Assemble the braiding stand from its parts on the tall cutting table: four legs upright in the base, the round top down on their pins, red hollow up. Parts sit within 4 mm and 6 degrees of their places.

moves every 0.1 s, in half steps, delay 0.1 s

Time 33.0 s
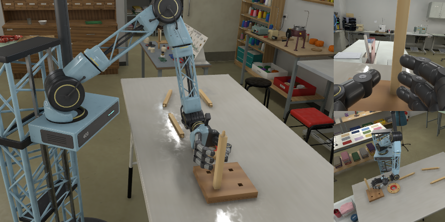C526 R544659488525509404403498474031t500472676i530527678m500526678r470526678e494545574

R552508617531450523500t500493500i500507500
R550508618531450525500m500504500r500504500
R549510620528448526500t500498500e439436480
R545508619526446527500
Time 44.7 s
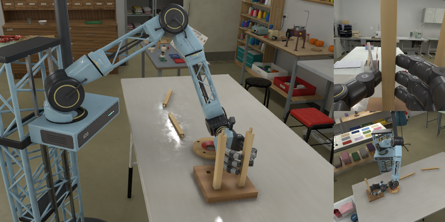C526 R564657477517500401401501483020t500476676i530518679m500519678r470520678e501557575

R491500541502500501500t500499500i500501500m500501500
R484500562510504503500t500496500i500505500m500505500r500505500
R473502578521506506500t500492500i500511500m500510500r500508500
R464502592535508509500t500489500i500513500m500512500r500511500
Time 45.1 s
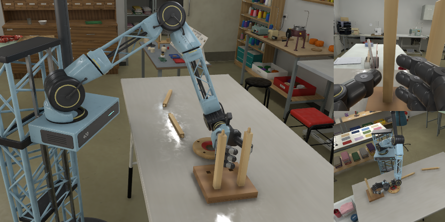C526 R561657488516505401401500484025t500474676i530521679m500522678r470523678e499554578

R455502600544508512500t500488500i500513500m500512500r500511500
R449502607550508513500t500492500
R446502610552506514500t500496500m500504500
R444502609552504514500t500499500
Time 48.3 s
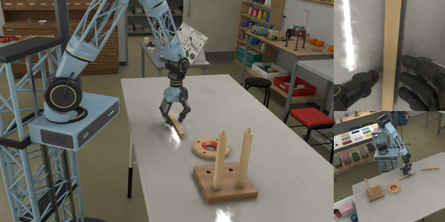C526 R509677595500600500403500476030t500472676i530526678m500525678r470526678e463510552

R501514498t500505500i500496500m500495500r500495500
Rt500505500i500496500m500495500r500495500
Rt500505500i500496500m500495500r500495500
Rt500501500i500496500m500498500r500495500
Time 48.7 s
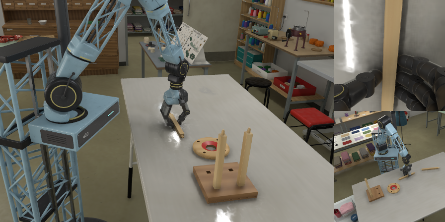C526 R509680595500600500403500476020t500477676i530521678m500520678r470520678e465512553

Ri500496501m500500499r500501500
R500502500t500505498i500499500m500497499r500498499
Rt500514495i500496498m500493498r500494498
Rt500521491i500492496m500489496r500489496
Rt500522491i500490496m500488496r500488496
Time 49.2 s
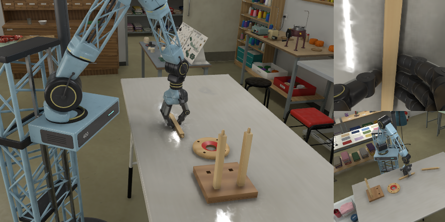C526 R509680595500600500403500476018t500478676i530520678m500519678r470519678e465512553

R500498500
R501484498m500488496
R504466493498500499500i500490496
R510446476490498497500
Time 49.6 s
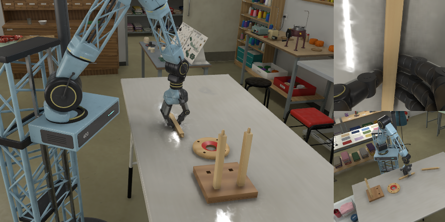C526 R509679595500600500403500476016t500479675i530519678m500519678r470519678e464511553

R517434457485498496500
R524432432474498495500
R529438406464498497500
R533452391453500496500e477492523
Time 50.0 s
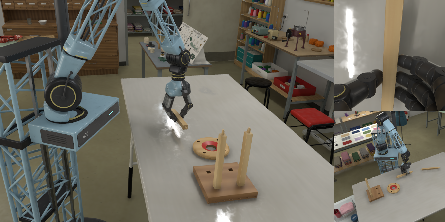C526 R513666586502599490403500474016t500479675i530519678m500519678r470519678e455506550

R532466384447502496500e496504532
R533472382445502496500e511512536
R533476381444504494500
R533476381442504491500
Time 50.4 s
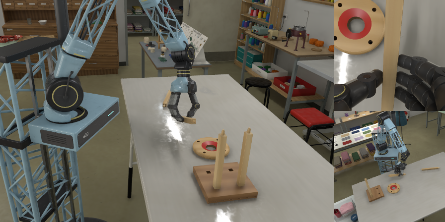C526 R519658561504591458403493476016t500479675i530519678m500519678r470519678e453505554

R533476382440504491500
R533474382441506489500
R535476381440506484500
R534478379438502484500
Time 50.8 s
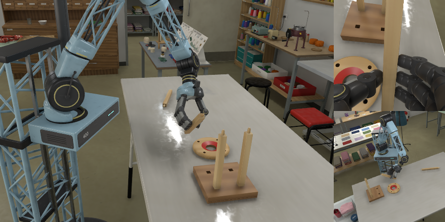C526 R526652536506567426402490483016t500479675i530519678m500519678r470519678e460511561

R533480382436500483500
R531484390439498482500
R528488402444496483500
R521492419454494486500
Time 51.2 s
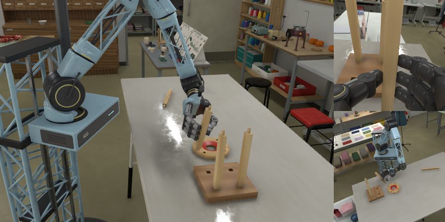C526 R533647511510530405401495488016t500479675i530519678m500519678r470519678e473522571

R515498434464492488500
R510506453475494491500
R508512469485496496500
R505512483490498497500
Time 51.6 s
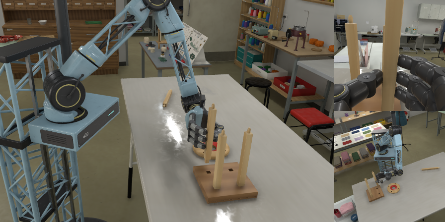C526 R536645497515504401401500485016t500479675i530519678m500519678r470519678e484535577

R501508490496498499500
R499504496
hold
hold
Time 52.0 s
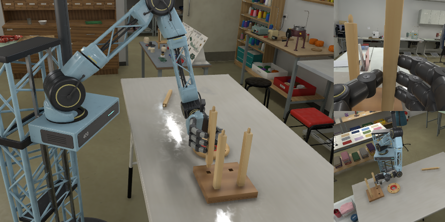C526 R537647494516500401401500484016t500479675i530519678m500519678r470519678e487539578

hold
R501514504
R500526506
R503528503
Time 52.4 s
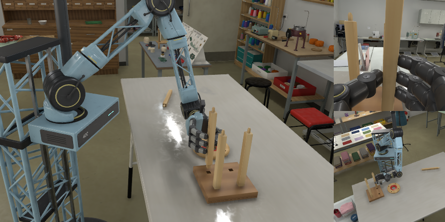C526 R537649495516500401401500484016t500479675i530519678m500519678r470519678e487539578

R502520494
R501514490
R501512490
R503508495t500519492i500489496
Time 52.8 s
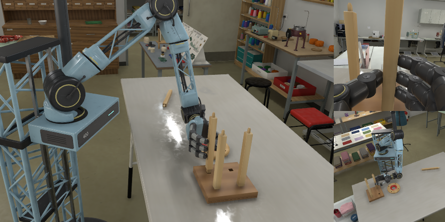C526 R537653494516500401401500484016t500479675i530519678m500519678r470519678e490544579

R503506497
R498506499
R496510501
R498518501
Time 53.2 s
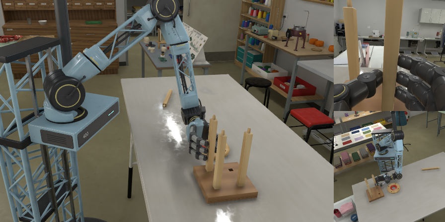C526 R537655493516501401401500484016t500479675i530519678m500519678r470519678e491545579

R499524502
R500518500
hold
hold
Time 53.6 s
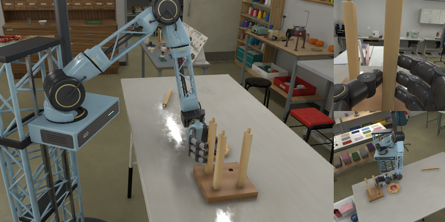C526 R537657494516500401401500484016t500479675i530519678m500519678r470519678e493548580

hold
R499504502t500515495i500492497m500491497r500491497
R499500502t500505498i500497499m500497499r500497499
R498500506t500499500i500501500m500501500r500501500
R498500514
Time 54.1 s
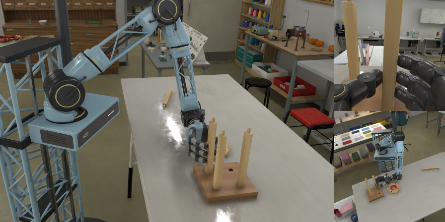C526 R537657494516500401401500484017t500479676i530519678m500519678r470519678e493548580

R495500528i500501500m500501500r500501500
R493500542t500500499i500501500m500501500
R490502561505502497500t500497500i500503500m500503500r500503500
R489504582512502495500t500493500i500507500m500507500r500507500
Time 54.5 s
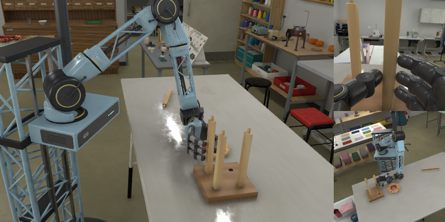C526 R536657499516500401401500484020t500477676i530521678m500521678r470520678e491547582

R485506604520504493500t500490500i500510500m500510500r500510500
R483506620527506493500t500488500i500512500m500511500r500511500
R484506626531506494500m500509500r500509500
R483506628533504494500t500494500
